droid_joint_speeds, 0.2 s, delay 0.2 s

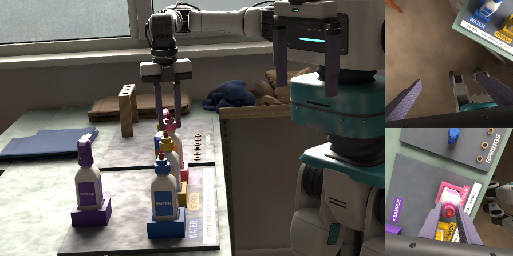R joints 93 65 -88 118 93 -94 -12, 394 -288 169, 0 0 -100, -91 43 0, 33. L joints 135 46 -106 113 -55 94 -116, 361 187 333, 0 0 -100, 0 -100 0, 128. Torso joints 393. Base. Camera 1236 1092 610, -53 -80 -27, -82 57 -6

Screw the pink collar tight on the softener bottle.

[-0.05, 0.00, 0.00, 0.00, -0.04, 0.02, 2.09, 0.78, -0.02, 0.00, -0.01, 0.02, -0.02, -0.02, 0.01, 0.00, 0.010, 0.000, 0.000, 0.00]
